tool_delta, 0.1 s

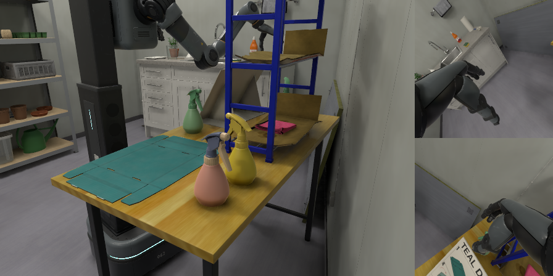R 326 73 1583, 9 97 24, 99 -6 -16, 65, tips 17 6 123, 27 87 125, 6 88 125, -16 88 121. L -335 24 1953, 0 100 0, -71 0 -70, 96, tips 17 13 122, 29 -106 123, 6 -107 125, -18 -107 121. Base. Camera 413, 0 34 94, 100 1 0

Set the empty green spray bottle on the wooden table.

R460528524502487497499t500500500i500500500m500500500r500500500 B500500500
